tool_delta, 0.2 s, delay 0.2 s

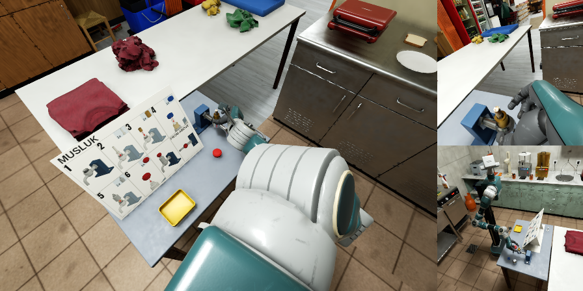R 3 589 515, -62 65 45, 59 -1 81, 26, tips 15 18 125, 15 75 125, 6 43 75, -10 40 66, -21 39 60. Base. Head -57 57. Camera 729, 0 84 54, 100 0 0

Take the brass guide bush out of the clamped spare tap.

R505500510500500500501t500500500i500500500m500500500r500500500l500500500 B500500500 E500500
